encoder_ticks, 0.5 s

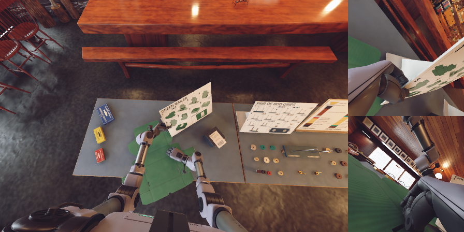R joints -1 -8 47 90 -64 -134, 275 66 809, 22 64 -73, 23 70 68, 0, tips 21 44 80, 21 50 126, 5 43 74, -11 40 66, -27 38 59. L joints -5 -5 84 49 -44 48, 457 72 923, 25 -95 -19, -69 -31 65, 0, tips 11 -46 122, 21 -58 124, 5 -61 124, -12 -63 122, -31 -59 109. Torso joints 679. Base. Head 8 68. Camera 216 8 1766, 36 5 -93, 14 -99 0
2037,1957,2583,3069,1317,527,0,21,44,80,21,50,126,5,43,74,-11,40,66,-27,38,59,1989,1992,3002,2608,1543,2592,0,11,-46,122,21,-58,124,5,-61,124,-12,-63,122,-31,-59,109,679,0,0,2048,2139,2826

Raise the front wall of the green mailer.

2045,1956,2555,3070,1325,508,0,21,44,80,20,44,123,5,43,75,-11,40,66,-27,38,59,1946,2110,2964,3144,1527,2163,0,21,-78,102,20,-43,118,5,-53,121,-12,-57,121,-29,-57,108,678,0,0,2048,2138,2826
